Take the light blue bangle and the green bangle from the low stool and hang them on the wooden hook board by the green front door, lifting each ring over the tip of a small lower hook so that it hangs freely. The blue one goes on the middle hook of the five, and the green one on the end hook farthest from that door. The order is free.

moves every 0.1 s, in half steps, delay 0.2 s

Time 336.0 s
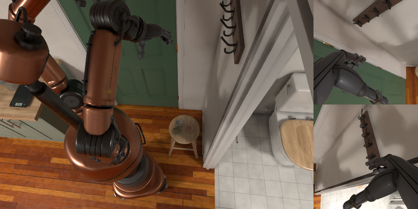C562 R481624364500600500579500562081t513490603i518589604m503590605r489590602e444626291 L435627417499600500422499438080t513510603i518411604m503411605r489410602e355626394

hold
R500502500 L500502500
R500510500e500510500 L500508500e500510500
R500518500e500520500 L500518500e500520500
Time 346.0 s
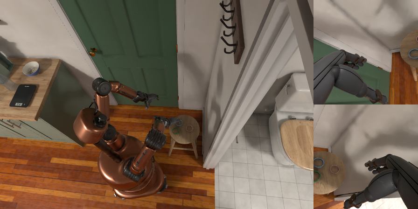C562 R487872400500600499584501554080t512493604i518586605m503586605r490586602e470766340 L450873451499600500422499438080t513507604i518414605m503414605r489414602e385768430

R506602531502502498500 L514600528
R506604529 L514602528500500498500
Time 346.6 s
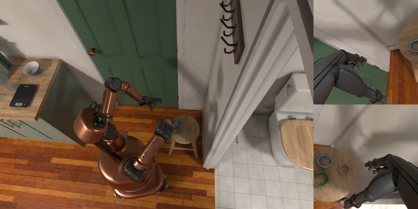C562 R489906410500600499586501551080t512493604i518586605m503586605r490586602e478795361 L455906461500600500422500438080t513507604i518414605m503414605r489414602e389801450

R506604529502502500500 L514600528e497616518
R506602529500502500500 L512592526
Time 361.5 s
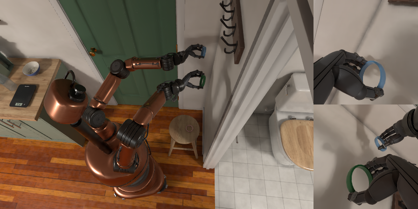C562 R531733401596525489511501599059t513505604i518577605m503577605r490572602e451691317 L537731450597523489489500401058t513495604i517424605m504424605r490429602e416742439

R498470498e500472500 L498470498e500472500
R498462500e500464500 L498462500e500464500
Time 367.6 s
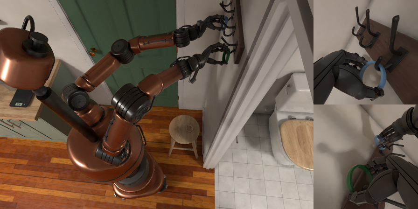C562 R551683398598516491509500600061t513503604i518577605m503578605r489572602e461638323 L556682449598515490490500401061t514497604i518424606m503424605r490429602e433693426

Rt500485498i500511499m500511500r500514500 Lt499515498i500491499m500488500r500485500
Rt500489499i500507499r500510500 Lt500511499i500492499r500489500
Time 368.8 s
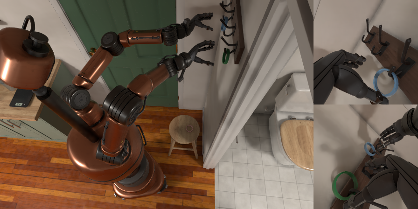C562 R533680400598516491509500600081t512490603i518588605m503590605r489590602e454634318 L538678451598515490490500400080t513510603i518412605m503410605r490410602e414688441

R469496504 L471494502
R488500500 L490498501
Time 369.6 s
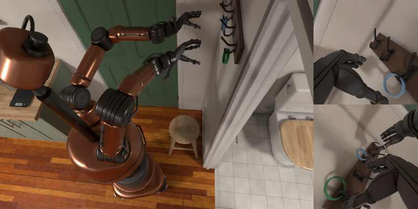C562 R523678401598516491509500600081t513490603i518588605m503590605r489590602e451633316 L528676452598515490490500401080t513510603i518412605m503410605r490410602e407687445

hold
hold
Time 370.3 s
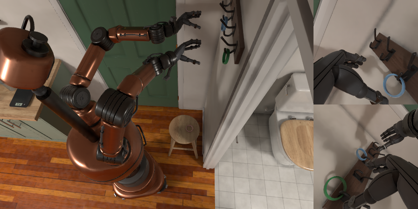C562 R523678401598516491509500600081t513490603i518588605m503590605r489590602e451633316 L528676452598515490490500401080t513510603i518412605m503410605r490410602e407687445

hold
hold
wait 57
done
